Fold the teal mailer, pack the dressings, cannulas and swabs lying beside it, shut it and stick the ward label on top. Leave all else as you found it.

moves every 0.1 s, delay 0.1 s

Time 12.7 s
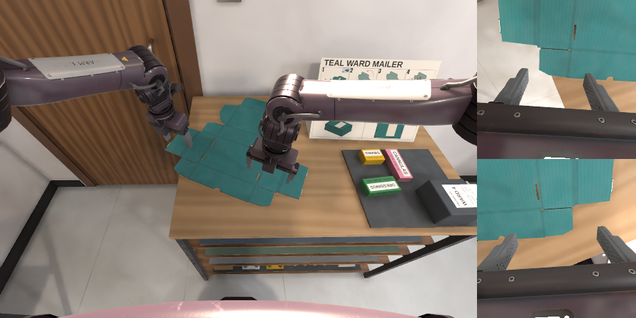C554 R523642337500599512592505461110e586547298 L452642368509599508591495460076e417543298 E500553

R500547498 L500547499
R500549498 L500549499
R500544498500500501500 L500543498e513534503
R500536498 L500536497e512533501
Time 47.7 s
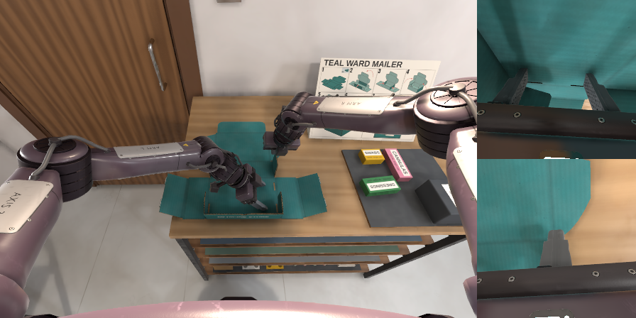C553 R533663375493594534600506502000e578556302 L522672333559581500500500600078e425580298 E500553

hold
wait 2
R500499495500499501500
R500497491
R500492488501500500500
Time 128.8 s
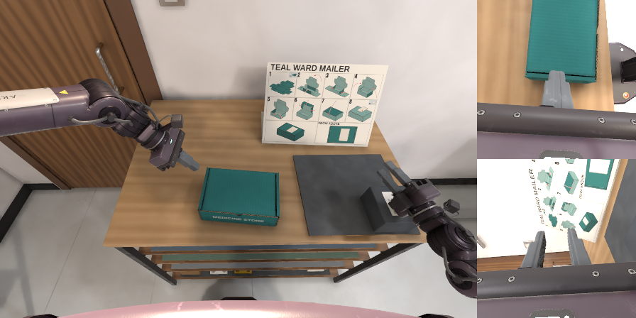C553 R603632337468501595500600499030e630565238 L471634336557582496490502401000e390543282 E500553

hold
hold
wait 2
R498499499
L498500498
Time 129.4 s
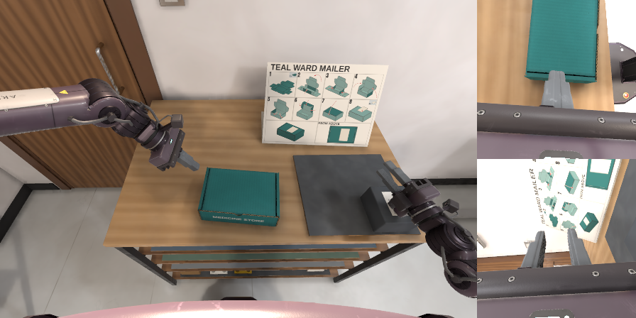C553 R603632337468500595500600500030e630566238 L471634336557582496490502401000e390543282 E500553

hold
hold
hold
B500500495
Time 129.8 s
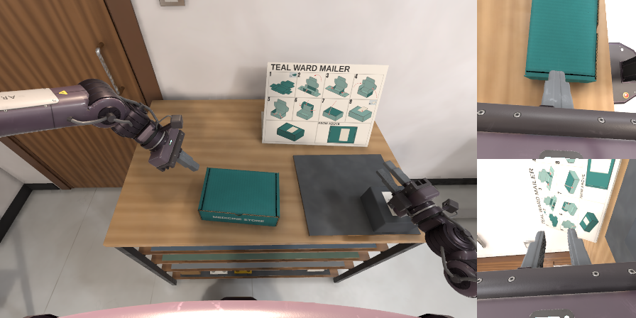C553 R603632337468500595500600500030e630566238 L471634336557582496490502401000e390543281 E500553

B500500483
R499499499 L500499499 B500500466
B500500450
B500500440
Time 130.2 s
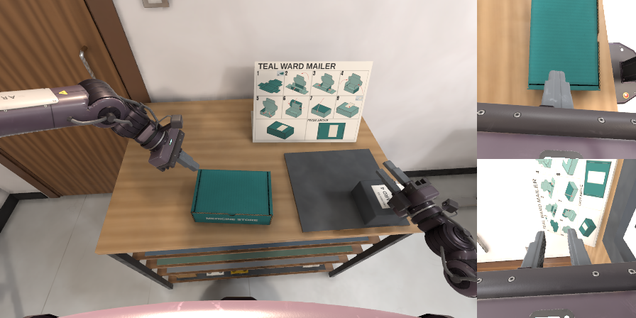C553 R603632337468500595500600500030e630566241 L471634336557582496490502400000e389543279 E500553

B500500438
B500500441
B500500449
B500500464
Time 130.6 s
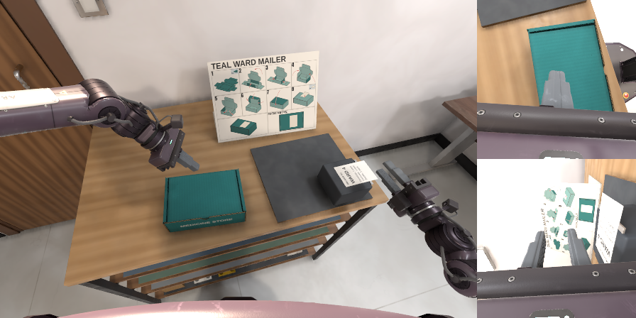C553 R603632337468500595500600500030e629566241 L471634336557582496490502401000e388543279 E500553

B500500481
hold
hold
hold
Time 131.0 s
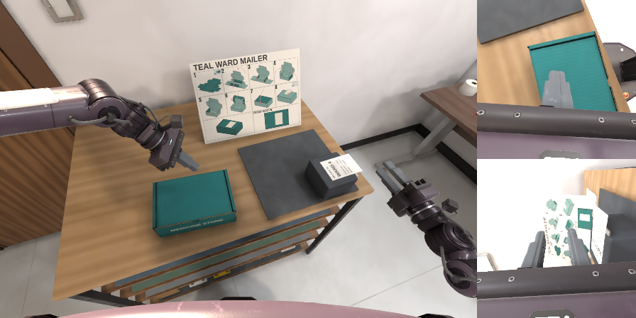C553 R602632337468500595500600500030e630566238 L470634336557582496490502401000e390543282 E500553

hold
hold
R500522500500501500500
R500544501500502500500
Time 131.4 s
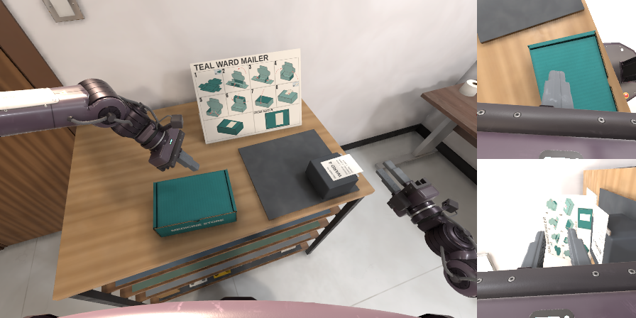C553 R603633337468500595500600500030e630566238 L471634336557582496490502401000e390543281 E500553

R498545507500502500500
R496534513
R493520518500501500500
R492511520
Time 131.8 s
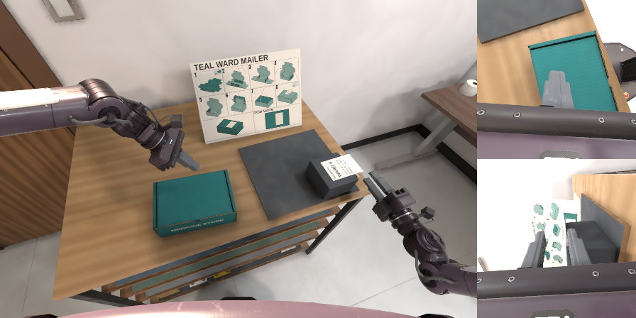C553 R602651341470500595500600500030e624582246 L471634336557582496490502401000e390543281 E500553

R492504522
R492500522
R492499521
R493499519
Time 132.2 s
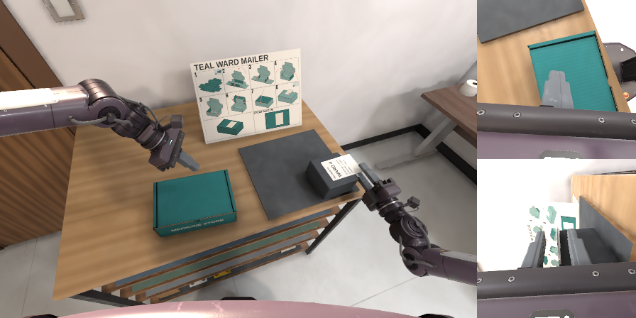C553 R599653352470500595500600500030e620587251 L471634336557582496490502401000e390543281 E500553

R495499511
R499499503
hold
R499499498500500500470
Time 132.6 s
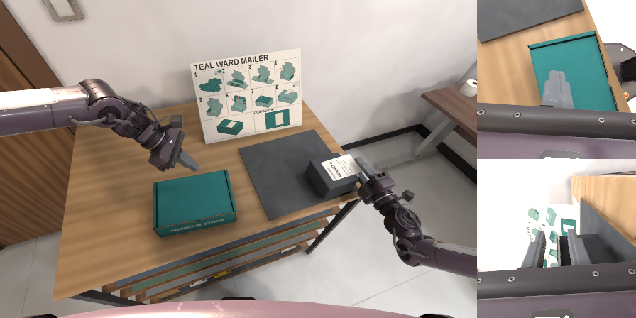C553 R598653356470500595500600500030e618588253 L471634336557582496490502401000e390543281 E500553

hold
hold
hold
hold
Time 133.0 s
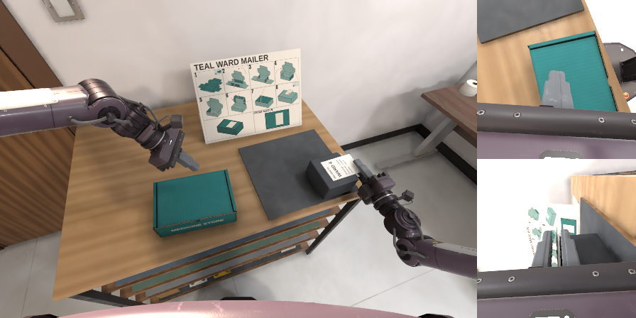C553 R597653356470500595500600500004e618588253 L471634336557582496490502401000e390543281 E500553

hold
hold
hold
R498493499504500486500e502494505 L497501495500499500500
R496486498509500472500e505487505 L494502491500497500500
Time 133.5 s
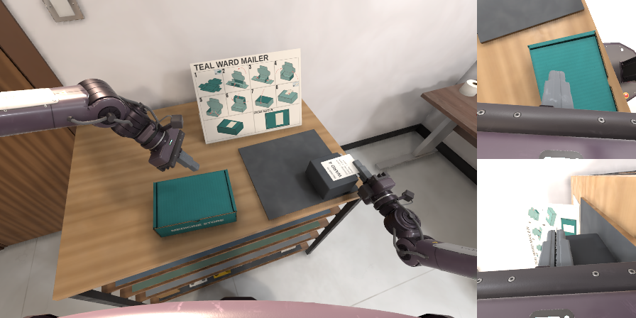C553 R597653356470500595500600500000e618588253 L471634336557582496490502401000e390543281 E500553

R493480497510500468500 L493502489500497500500
R491479496510500469500 L493502489500497500500
R490476496509500472500 L493503490500497500500
R489473496507500477500 L494503490500497500500
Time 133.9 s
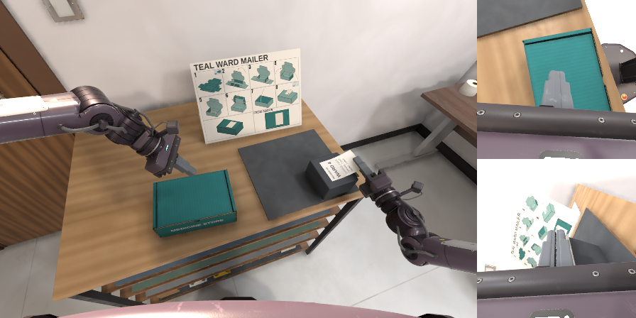C553 R595646355470500596543589514000e622581254 L468635332557582498494502400000e386544277 E500553

R488468496505499484500 L494502490500497500500
R485465495503498490500 L494502489500497500500
R474470494502493495500 L494503489500497500500
R461478493501488498500 L494503490501497500500
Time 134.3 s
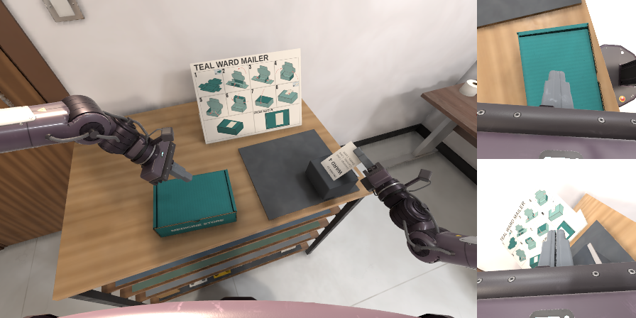C553 R590633354470500595565573520000e627571249 L466636328557582501499502400000e383545273 E500553

R448489491500483500500 L494502490500497499500
R439497490499479501500e496502513 L493502491500497500500
R435501489499478501500e494504519 L494503490500497500500e493508490
R435501488499478500500e492505520 L494503490500497500500e493508488
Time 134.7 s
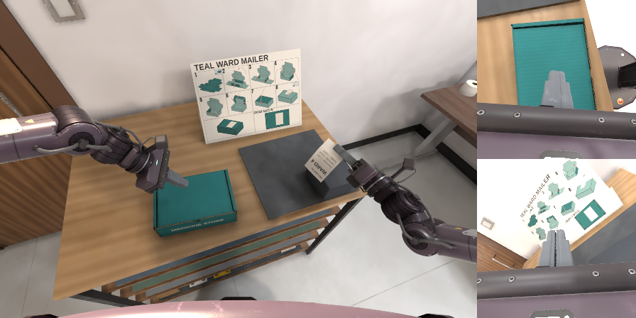C553 R568628351447501585559573536000e627569250 L464638324557582504504502400000e380547269 E500553

R435501486499477500500 L494503489500497500500e494505490
R436501486499477501500 L494502490500497500500e495504491
R436502486499478501500 L494503489500497500500
R436501486499478500500 L494503490500497500500
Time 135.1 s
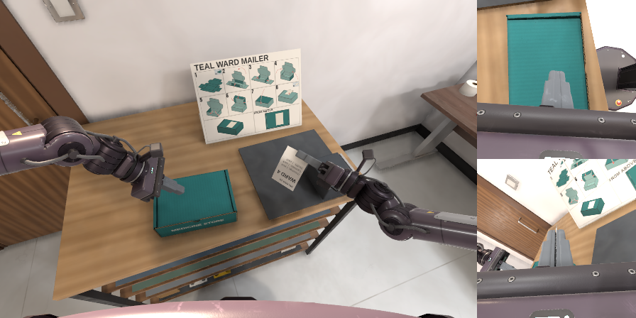C553 R539629345422501562543574552000e623572259 L461639320557582507509502400000e377550263 E500553

R437501486499478500500 L495502490500497500500
R439501486499478500500 L495502490500497500500
R439501485499478500500e469508537 L495503489500497500500
R439501485499478500500e463508538 L494503490500497500500
